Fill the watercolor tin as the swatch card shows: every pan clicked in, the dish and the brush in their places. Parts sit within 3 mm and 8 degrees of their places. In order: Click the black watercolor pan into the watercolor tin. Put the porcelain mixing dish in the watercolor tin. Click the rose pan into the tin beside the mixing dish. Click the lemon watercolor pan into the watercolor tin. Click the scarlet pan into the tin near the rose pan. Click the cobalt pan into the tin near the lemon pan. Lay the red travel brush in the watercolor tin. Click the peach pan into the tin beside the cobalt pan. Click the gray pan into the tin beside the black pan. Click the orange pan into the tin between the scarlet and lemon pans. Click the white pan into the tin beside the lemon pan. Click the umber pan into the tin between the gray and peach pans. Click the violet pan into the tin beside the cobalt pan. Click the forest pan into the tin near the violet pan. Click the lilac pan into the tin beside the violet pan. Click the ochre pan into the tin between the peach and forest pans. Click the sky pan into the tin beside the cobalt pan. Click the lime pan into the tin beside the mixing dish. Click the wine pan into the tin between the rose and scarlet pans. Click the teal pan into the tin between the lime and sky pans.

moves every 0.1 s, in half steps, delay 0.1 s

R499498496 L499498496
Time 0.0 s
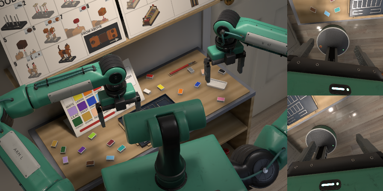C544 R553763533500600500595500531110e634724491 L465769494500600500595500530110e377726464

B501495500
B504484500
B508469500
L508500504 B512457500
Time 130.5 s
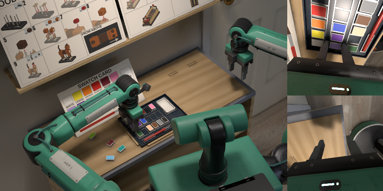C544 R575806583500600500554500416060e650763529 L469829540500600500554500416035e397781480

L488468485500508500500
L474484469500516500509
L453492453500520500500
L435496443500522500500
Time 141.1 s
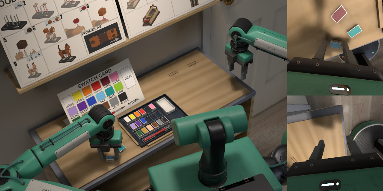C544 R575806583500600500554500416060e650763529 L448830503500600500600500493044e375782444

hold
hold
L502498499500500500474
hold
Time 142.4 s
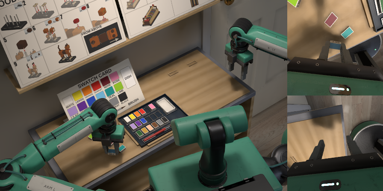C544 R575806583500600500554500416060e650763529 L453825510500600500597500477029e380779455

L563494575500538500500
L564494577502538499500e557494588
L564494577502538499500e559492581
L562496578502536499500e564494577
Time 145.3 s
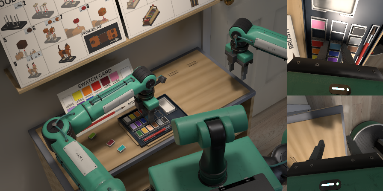C544 R575806583500600500554500416060e650763529 L485829550500600499553499415035e410782493

hold
hold
hold
L499480498e503482501
L497462497500502500500e503478501
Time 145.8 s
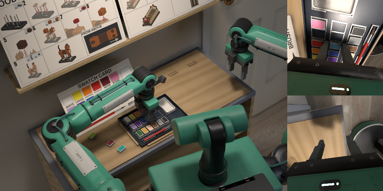C544 R575806583500600500554500416060e650763529 L485829549501600499553499415035e410780493

L490468495501512502500e497488497
L478486491500522500509e485496488
L461494486500530500500
L447494483500534500500
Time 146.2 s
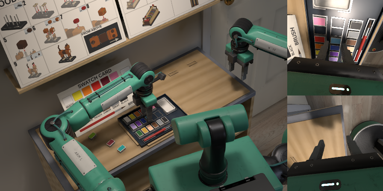C544 R575806583500600500554500416060e650763529 L481823548500600499543499410044e407778490

L441496479500534500500
L439498479500534500500
L438500480500534500500
L438500480500534500500
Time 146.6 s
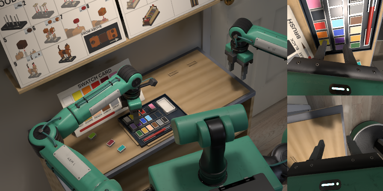C544 R575806583500600500554500416060e650763529 L470823545500600500521500402044e400779484

L437500478500534500500
L437502478500534500500
L439504479500534500500e465500455
L439502479500534500500
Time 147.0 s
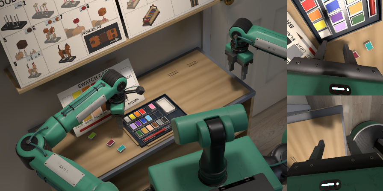C544 R575806583500600500554500416060e650763529 L456823541500600500495500400044e391781474

L439502479500534500500
L439504479500534500500
L438504480500534500500
L439504479500534500500
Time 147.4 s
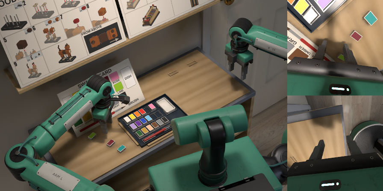C544 R575806583500600500554500416060e650763529 L443824537500600500469500405044e384781464

L446504481500534500500
L457506486500534500500
L469508490501530502500
L480510492501524502500
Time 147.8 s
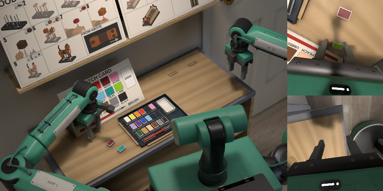C544 R575806583500600500554500416060e650763529 L430826533500600500443500418044e379783454

L492516494500514500500
L499522498
L502516499
hold
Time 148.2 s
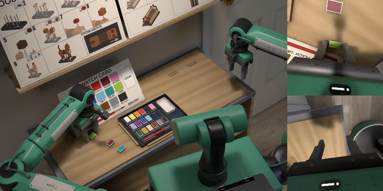C544 R575806583500600500554500416060e650763529 L429830532500600500436500424044e379785453

hold
hold
L499498498
L499498498500500500474
hold
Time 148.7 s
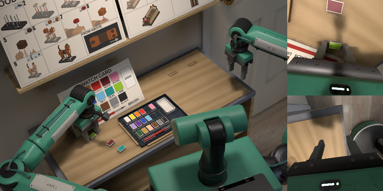C544 R575806583500600500554500416060e650763529 L429830532500600500436500423044e379785453

hold
hold
L499496498
L499482498e501488504
L502470499500496500500e505482507
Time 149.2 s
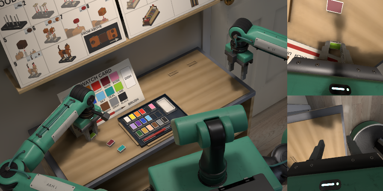C544 R575806583500600500554500416060e650763529 L429830532500600500436500423029e379785453

L516472503500486500500
L531484508500474500500
L551488518500468500500
L568492522500464500500
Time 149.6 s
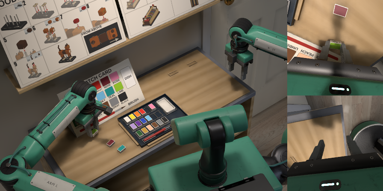C544 R575806583500600500554500416060e650763529 L433825534500600500447500415029e381782459

L577492525500462500500
L582492526502462499500e539490560
L582494528502462499500
L582496528500462500500
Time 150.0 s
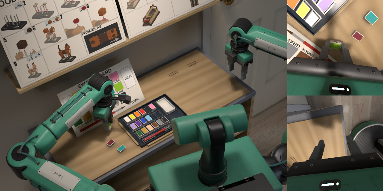C544 R575806583500600500554500416060e650763529 L450824540500600500473500404029e390780472

L582496528500462500500
L582496526502462499500
L582496526502462499500e556492556
L580498527500462500500e560490555
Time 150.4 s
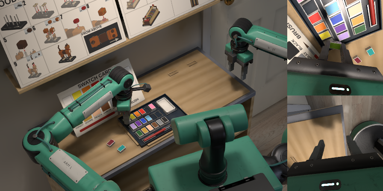C544 R575806583500600500554500416060e650763529 L466823546500600500499500400029e398780482

L582498528500462500500
L580498527502462499500
L569500522502462499500
L557502518502462499500
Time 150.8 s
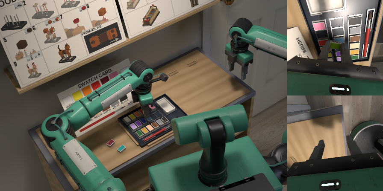C544 R575806583500600500554500416060e650763529 L486823553500600500531500405029e415778496

L538504512502466499500
L524506506500472500500
L509514501500484500500
L501520497e500506500
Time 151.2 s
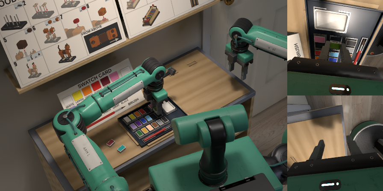C544 R575806583500600500554500416060e650763529 L494825556500600500553500415029e420779499

L499514496
L499502498
hold
hold
L499500498
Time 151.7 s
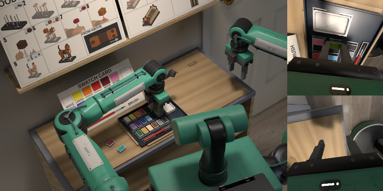C544 R575806583500600500554500416060e650763529 L494827556500600500553500415029e420780499

L499502498
L499506498
L499508498
L499514496
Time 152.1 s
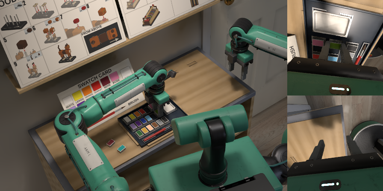C544 R575806583500600500554500416060e650763529 L494829556500600500553500415029e420780499

L499516498
L499520498
L499518498
L499508498
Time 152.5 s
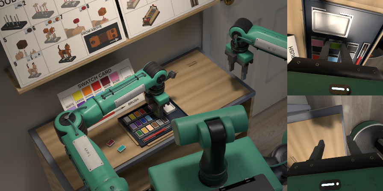C544 R575806583500600500554500416060e650763529 L494829556500600500553500415029e420781499

L499500498500500500510
L499498498500500500506
hold
hold
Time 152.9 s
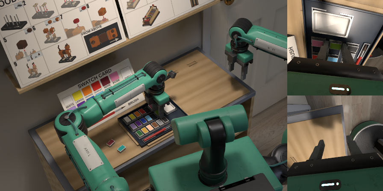C544 R575806583500600500554500416060e650763529 L495829556500600500553500415035e420781499

hold
hold
L497498499
hold
hold
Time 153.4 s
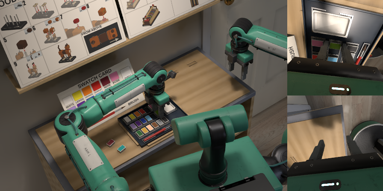C544 R575806583500600500554500416060e650763529 L494829556500600500553500415035e420781499

L499478498
L499462496500502500500
L490468489500512500500
L477482483500526500509
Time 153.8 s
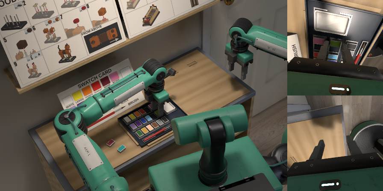C544 R575806583500600500554500416060e650763529 L494824555500600500552500414035e419778498

L461492474500534500500
L451496464500536500500e452498468
L444498456500538500500
L443498454500538500500
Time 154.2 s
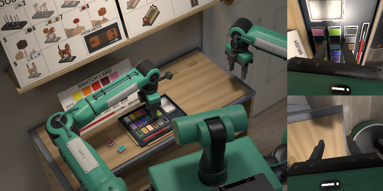C544 R575806583500600500554500416060e650763529 L485823549500600500528500404044e409778492

L441500455500538500500
L440500456500538500500
L440502456498538501500
L441502455498538501500
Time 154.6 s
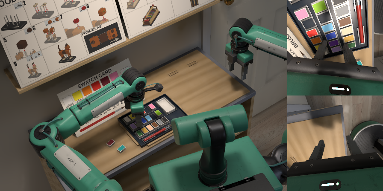C544 R575806583500600500554500416060e650763529 L472823540500600501499501400044e397780481

L441502455499538498500
L441504455499538498500e454502442
L440506458500538500500e458500443
L443504459500538500500
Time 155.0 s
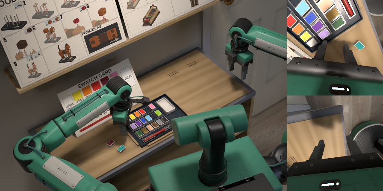C544 R575806583500600500554500416060e650763529 L459824530501600500470501405044e387781468

L450506461498538501500
L459506468498536501500
L471508479500532500500
L482510485500528500500
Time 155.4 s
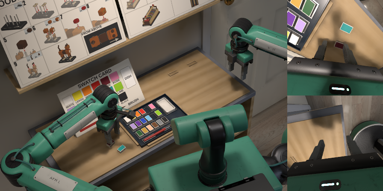C544 R575806583500600500554500416060e650763529 L449826523500600500444500417044e381783458

L490518491500516500500
L497524497
L499516498
hold
